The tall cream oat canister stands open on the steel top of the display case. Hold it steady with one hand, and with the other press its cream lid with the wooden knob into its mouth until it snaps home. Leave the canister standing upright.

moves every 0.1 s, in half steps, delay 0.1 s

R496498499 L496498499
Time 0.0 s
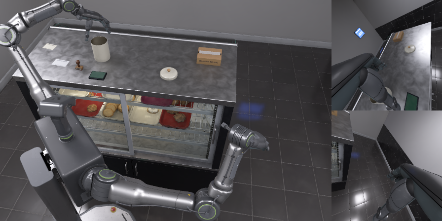C548 R591772436500600500582500557114t518487647i525624648m505625649r485625645l467623622e541785379 L406729604500600500418500443114t518513647i525376648m505376649r485375645l467377622e310698553

Rt508504502i500504499m500501500
Rt544531501i502518492m500511498r500505499l500501500
Rt568567484i504534480m500527495r498514495l497505497
Rt559596460i506539471m500541486r496535482l492512492
Rt511602444i505528477m501542476r495534480l488519484
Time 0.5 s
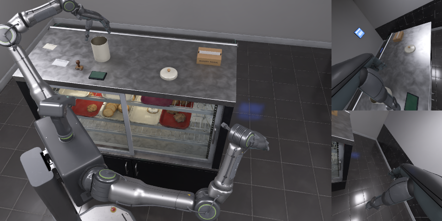C548 R591772436500600500582500557105t563517647i527642640m505638648r485631643l466623622e541785379 L406729604500600500418500443114t518513647i525376648m505376649r485375645l467377622e310697553

Rt479573456m501523484r496528479l489520481
Rt473537478i501506494m500512489l494511488
Rt486511495i500504496m500507494r499508492l498505494
Rt494503500i500503496
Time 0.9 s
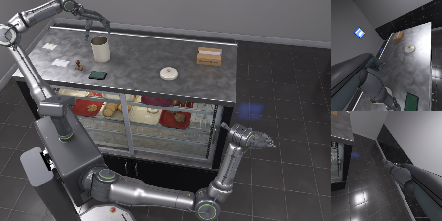C548 R591772436500600500582500557034t572620590i532668619m505677627r479669619l453646603e541785379 L406729604500600500418500443114t518513647i525376648m505376649r485375645l467377622e310697553

Rt497501500i500503496 Lm500502500
Rt501500500i500502497m500501498 Li498500500m500523498r500513501l500503501
Rt500500499i500502497m500502497 Li495500500m500552482r500549492l502526508
Rt499501499 Li494500499m502564454r502570465l507563495
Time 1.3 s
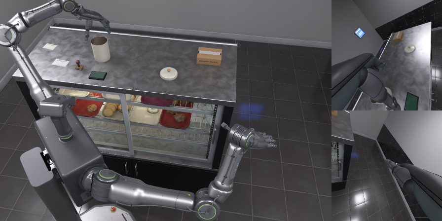C548 R591772436500600500582500557035t567623589i531669618m505682623r479673615l453647601e541785379 L406729604500600500418500443111t518513647i524376648m505391648r485384645l467380624e310697553

Ri501503496m500502498 Lm503545450r503558437l509571462
Li498499500m502519465r502526445l506546446
Rm500502497 Lr501505471l501512458
Rm500502497 Li499500500m500502492l500500484
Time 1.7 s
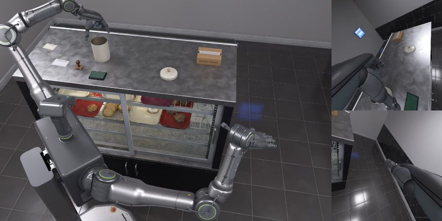C548 R591772436500600500582500557034t566624588i532668619m505683622r479673615l453647601e541785379 L406729604500600500418500443083t518513647i519376648m507447597r488452587l475455591e310697553

Rm500500499 Lm500500494r501500498l501500496
R498492499m500499501 L496494499l501500498
R498478499e502482507 L496480499l501500498e507478498
R496460499e502464507 L497462497e507460498
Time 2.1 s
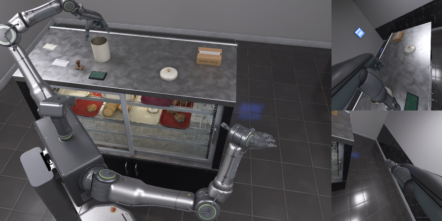C548 R591772436500600500582500557034t566624588i532668618m505683620r479673615l453647601e541785380 L406729604500600500418500443083t518513647i518376648m507448589r488452579l475455574e310697553

R497446497e500450504 L497448497l500499498e507444498
R497444497e500448504 L495444496e507442498
R497450497e501454503 L494452498e506446502
R496468499e500470504 L496468499e505462504
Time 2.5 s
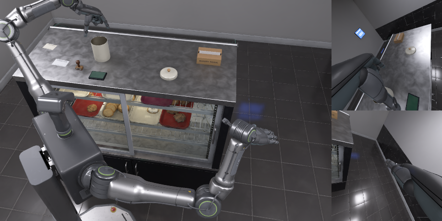C548 R591764436500600500582500557034t566624588i532668618m505683621r479673615l453647601e541777380 L406721604500600500418500443083t518513647i518376648m507448588r489452579l475454572e310690552

hold
R498496499
hold
hold
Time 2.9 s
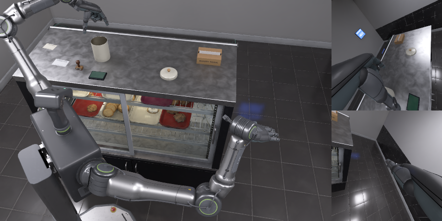C548 R591760436500600500582500557034t566624588i532668618m505683621r479673615l453647601e541773379 L406717604500600500418500443083t518513647i518376648m507448588r489452579l475454572e310686553

hold
L494500498501502498500i500502501
L488514504497506490500t500496501i500509502
L484530509495512483500t500493501i500513501
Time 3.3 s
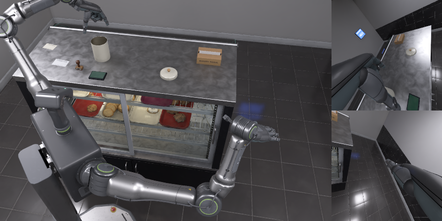C548 R592760436500600500582500557034t566624588i532668618m505683621r479673615l453647601e541773379 L406717604500600500418500443083t518513647i518376648m507448588r489452579l475454572e309686553

L484538513494516481500t500490501i500513501
R494496504 L489536517494518483500t500490500i500510500
L496532516493516485500t500490500i500510500
L502528511493516485500t500490500i500511500
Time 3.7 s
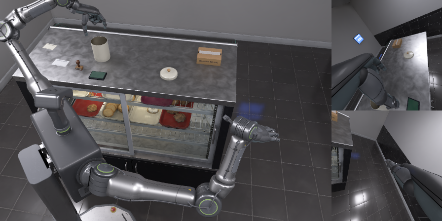C548 R591760436500600500582500557034t566624588i532669618m505683621r479673615l453647601e541773379 L404723605510599497414507450064t518502648i518392650m507448588r489452579l475454572e301702567

L515532510493520485500t500489500i500510500
L532540516492526482500t500489500i500510500e531620599
L538544523489526483500t500489500i500510500e546616594
L537534520492522488500t500490500i500511500e567624595
